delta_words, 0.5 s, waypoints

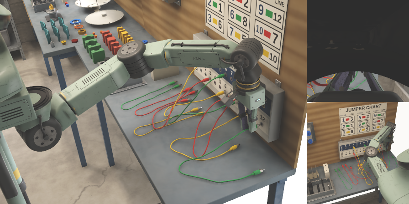R 231 707 880, 11 99 5, 40 0 -92, 11. Base. Camera 829, -5 56 83, 100 9 0

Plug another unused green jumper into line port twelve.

R right 14 down 2 away 6 tipaway 2 tipright 4 close 11 B500500500
